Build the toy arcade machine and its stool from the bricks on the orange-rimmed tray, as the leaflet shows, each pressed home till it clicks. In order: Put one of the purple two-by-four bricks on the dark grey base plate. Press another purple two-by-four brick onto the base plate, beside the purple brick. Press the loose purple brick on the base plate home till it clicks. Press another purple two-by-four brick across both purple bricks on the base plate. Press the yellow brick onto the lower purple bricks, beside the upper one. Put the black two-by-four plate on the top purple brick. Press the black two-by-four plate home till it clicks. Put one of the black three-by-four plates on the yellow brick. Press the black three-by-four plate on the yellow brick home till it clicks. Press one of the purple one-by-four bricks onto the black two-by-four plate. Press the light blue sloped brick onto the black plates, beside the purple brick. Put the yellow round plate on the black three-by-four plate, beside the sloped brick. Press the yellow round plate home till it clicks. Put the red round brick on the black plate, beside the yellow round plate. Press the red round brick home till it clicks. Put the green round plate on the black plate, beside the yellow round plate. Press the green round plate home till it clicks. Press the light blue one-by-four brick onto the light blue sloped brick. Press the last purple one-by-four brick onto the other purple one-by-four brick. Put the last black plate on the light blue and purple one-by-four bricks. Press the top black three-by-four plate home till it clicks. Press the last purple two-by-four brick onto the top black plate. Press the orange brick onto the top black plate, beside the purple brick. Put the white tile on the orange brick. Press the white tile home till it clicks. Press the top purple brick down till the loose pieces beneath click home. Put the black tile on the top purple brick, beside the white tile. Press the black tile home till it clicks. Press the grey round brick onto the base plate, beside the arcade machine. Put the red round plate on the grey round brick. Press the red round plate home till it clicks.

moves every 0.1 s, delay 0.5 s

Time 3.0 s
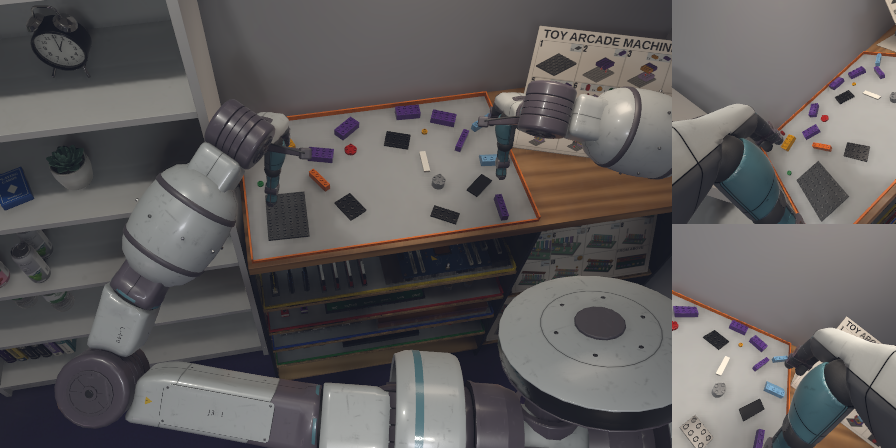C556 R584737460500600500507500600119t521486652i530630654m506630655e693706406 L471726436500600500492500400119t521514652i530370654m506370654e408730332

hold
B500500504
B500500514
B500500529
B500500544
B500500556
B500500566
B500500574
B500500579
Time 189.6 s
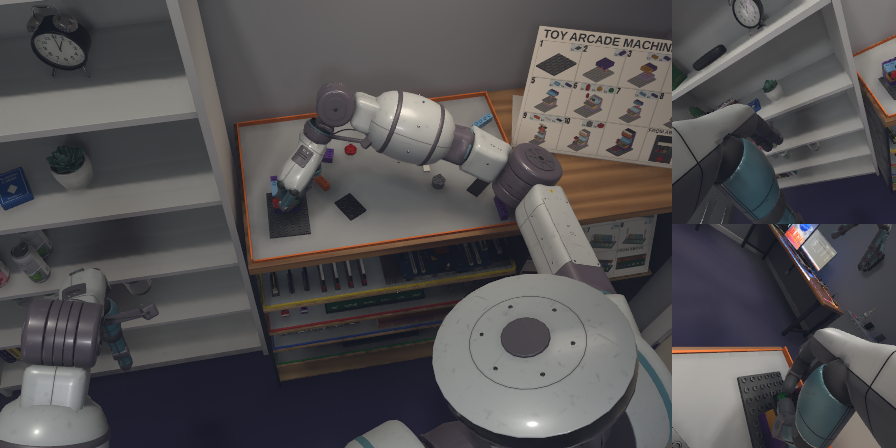C556 R475777454481598506440493421000t524543633i527573635m508556581e603756453 L408726355500600500547500412119t521514652i530370654m506370654e410730234

Rt500501500i500499500
Rt500499500i500501500
hold
R500502501t500499500i500502500
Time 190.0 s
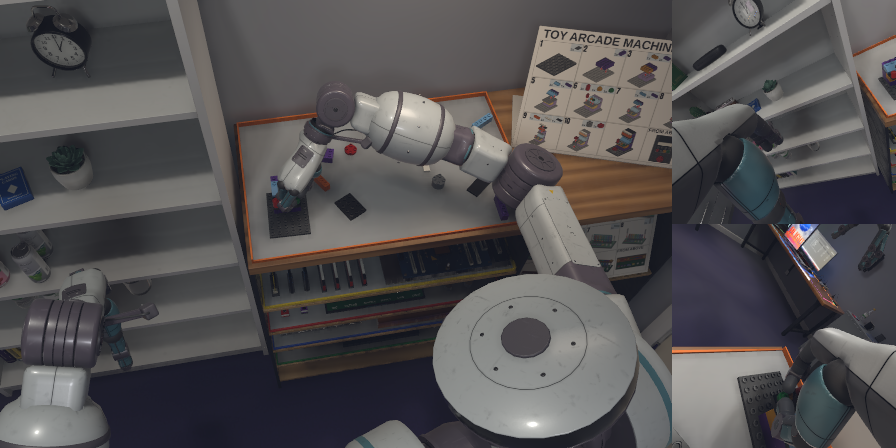C556 R475778454481598506440493421000t525543633i527573635m508556581e603756453 L408726355500600500547500412119t521514652i530370654m506370654e410730234

Rt500498500
Rt500496500i499504501
Rt500496500i499506501
Ri499506501
R499501500i499505501
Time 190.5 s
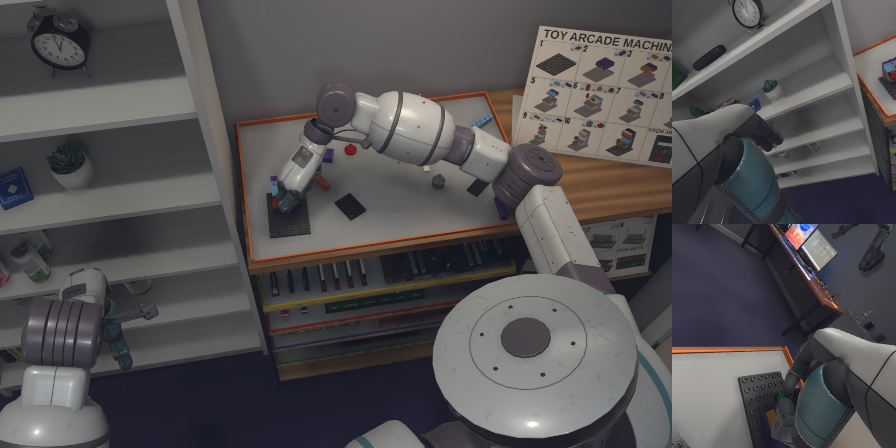C556 R475778454481598506440493421002t525542633i527573635m508556581e603756453 L408726355500600500547500412119t521514652i530370654m506370654e410730234

R499500500
R499494500i500503501
R500488501501501499500
R503488502504501497500i500500501m500499503
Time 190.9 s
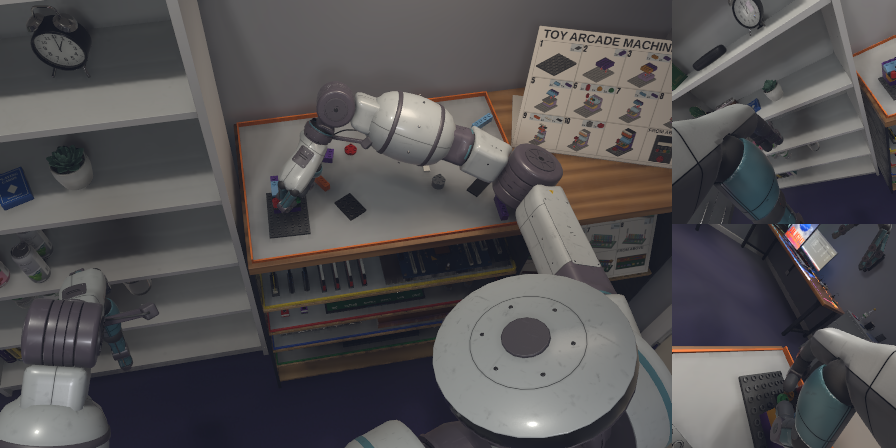C556 R475778454481598506440493421007t525539633i527577635m508556581e603756453 L408726355500600500547500412119t521514652i530370654m506370654e410730234

R506492504507501495500i500498500m500499507
R507497505508502494500m500499509
R506499505507502494500m500500507e501485501
R505500504506501495500m500500505e501486501
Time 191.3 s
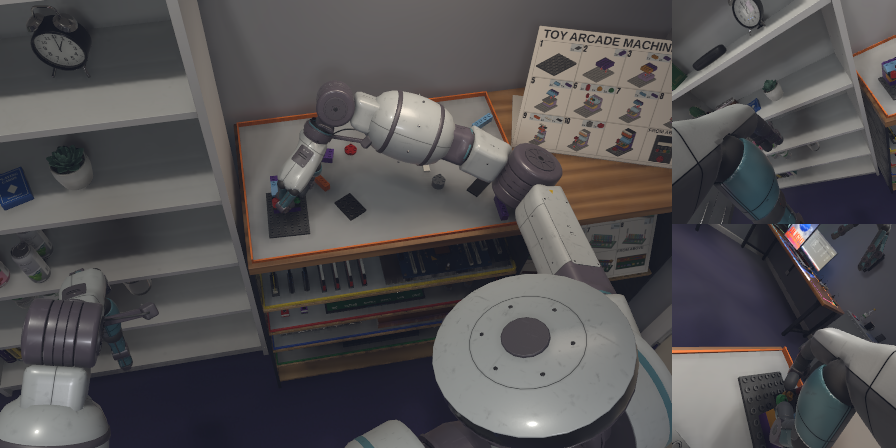C556 R475776454482598506439494421010t525538633i526581635m508556581e602755453 L407726355500600500547500412119t521514652i530370654m506370654e410730234

R504500503505501496500
R503502502m500500502
R502502501502500499500
R501506501501500499500
